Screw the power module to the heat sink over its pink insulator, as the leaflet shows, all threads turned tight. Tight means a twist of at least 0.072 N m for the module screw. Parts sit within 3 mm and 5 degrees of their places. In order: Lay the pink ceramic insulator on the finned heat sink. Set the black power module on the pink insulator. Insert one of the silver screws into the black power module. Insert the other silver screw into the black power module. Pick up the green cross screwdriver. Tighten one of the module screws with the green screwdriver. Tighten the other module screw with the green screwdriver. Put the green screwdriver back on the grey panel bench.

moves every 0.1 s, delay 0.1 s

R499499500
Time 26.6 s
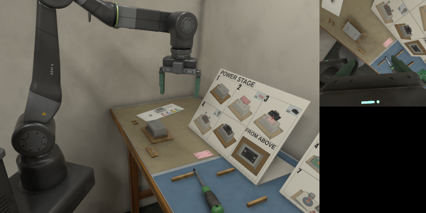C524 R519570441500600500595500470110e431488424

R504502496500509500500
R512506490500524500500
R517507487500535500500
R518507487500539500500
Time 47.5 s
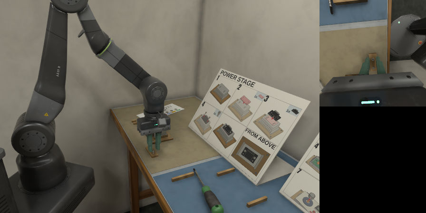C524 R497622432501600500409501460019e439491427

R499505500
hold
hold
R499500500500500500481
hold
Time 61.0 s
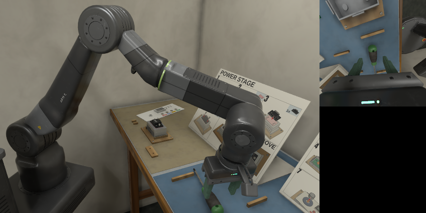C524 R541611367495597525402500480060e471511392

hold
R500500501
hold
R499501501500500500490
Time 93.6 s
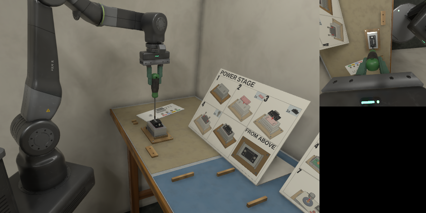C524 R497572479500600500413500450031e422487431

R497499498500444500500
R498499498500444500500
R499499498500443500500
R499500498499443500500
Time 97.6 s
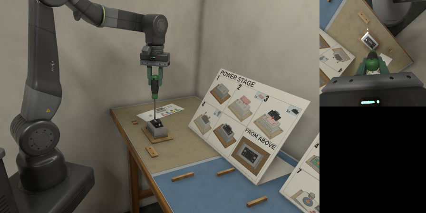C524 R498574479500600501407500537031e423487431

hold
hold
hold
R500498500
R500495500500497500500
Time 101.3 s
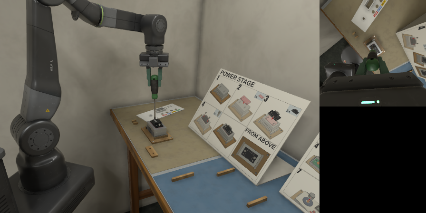C524 R497574477501600501598500480031e422487430

R498502501500558500500
R498502501500558501500
R499502502500558501500
R499502502500558500500
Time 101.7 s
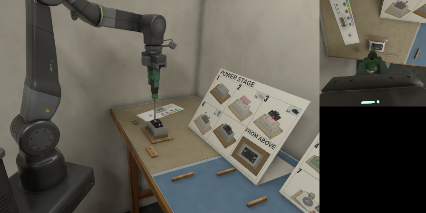C524 R496574477500600501549500413031e421487430

R499502502500557500500
R499502502500557500500
R500502502500558500500
R501502502500558500500
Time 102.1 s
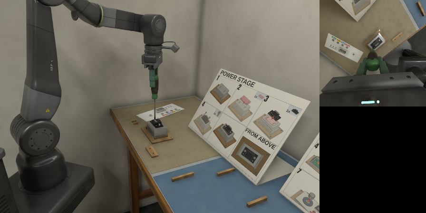C524 R496574478501600500466501406031e422487430

R501502501500557500500
R501502501500557500500
R502502500500558500500
R502502500500558500500
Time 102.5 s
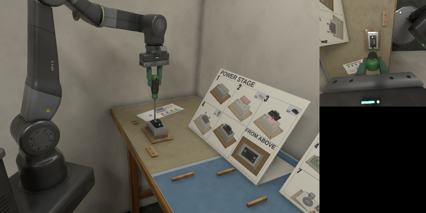C524 R497574479501600500407501464031e422487431

R502502499500558500500
R501501499500554500500
R500498499500534500500
R499495499500509500500
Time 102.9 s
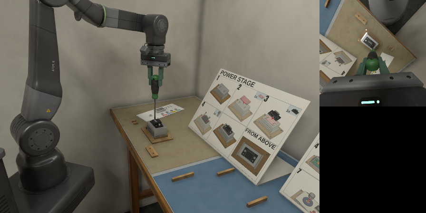C524 R498574479500600500411500545031e423488431

R498495500500481500500
R497497500500459500500
R497499500500450500500
R497499500500448500500
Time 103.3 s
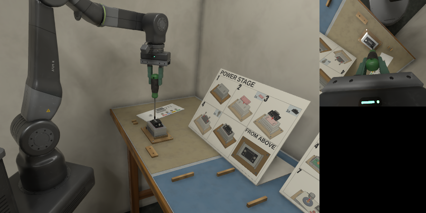C524 R498573479500600500403500525031e423487431

R497499500500448500500
R497499499500448500500
R497499499500449500500
R497499499500449500500
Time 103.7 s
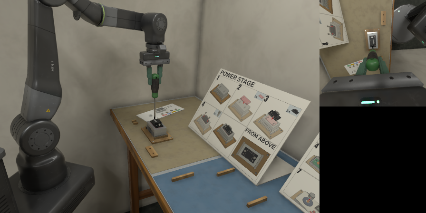C524 R497572479500600500414500449031e422487431

R498500498500448500500
R498500498500448500500
R498499497500448500500
R499499497500448500500
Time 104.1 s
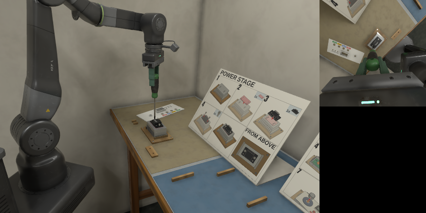C524 R496573478500600500474500403031e422487430

R499499497500448500500
R500499498500448500500
R500499498500448499500
R500500498500452499500
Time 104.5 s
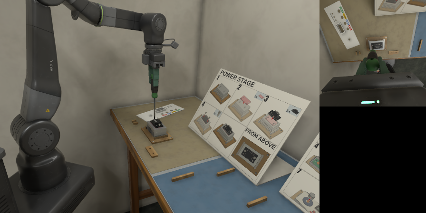C524 R496572477500600500551500414031e421487430

R500503498500470500500
R500505499500494500500
R499504501500522500500
R498502501499544500500
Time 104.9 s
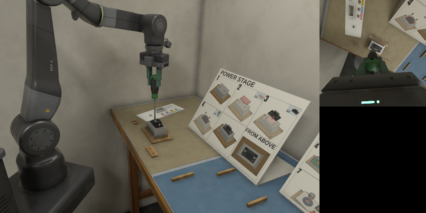C524 R496574477500600501582500443031e421487430

R498502502500554500500
R498502502500556500500
R499502502500556500500
R499502502500556500500
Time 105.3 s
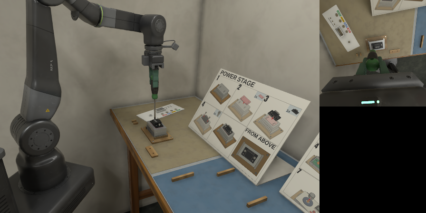C524 R496574478501600500524500403031e421487430

R500502502500556500500
R500502502500556500500
R501502501500556500500
R501502501500556500500
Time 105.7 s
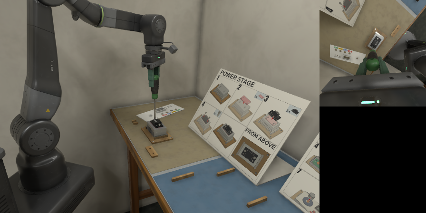C524 R496574479501600500444500417031e422487431

R502502500500557500500
R502502500500553500500
R501502500500534500500
R500502500500514500500
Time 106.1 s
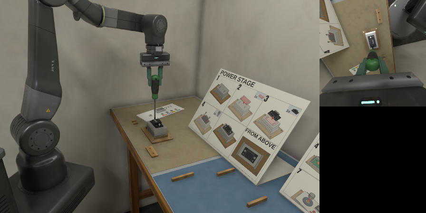C524 R497574479500600500402500483031e423487431

R499502500
hold
hold
R499502500500500500500
R499501500500498500500
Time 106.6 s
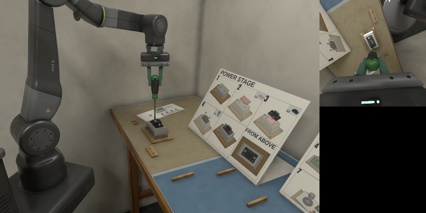C524 R497574479500600500400500493031e423487431

R499496500500498500500
R499490499500495500500
R498487498500478500500
R498488497500460500500
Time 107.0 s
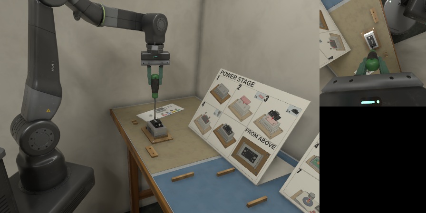C524 R497572479500600500401500488031e422487431

R499490496500452500500
R499491495499450500500
R500493493500449500500
R500494492500449500500
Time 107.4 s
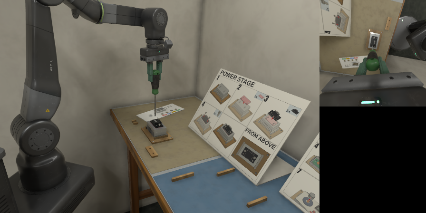C524 R497568478500600500429500429031e421487429

R500495491500450500500
R501497491500450500500
R502498491500449500500
R502498491499449499500
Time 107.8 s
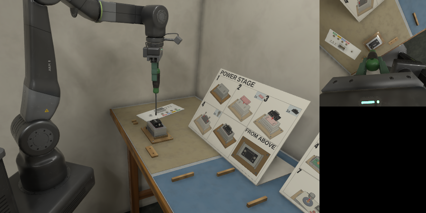C524 R498566474500600500498500400031e420486428

R503498491499449499500
R503499491500449500500
R504500491500450500500
R504501491500450500500
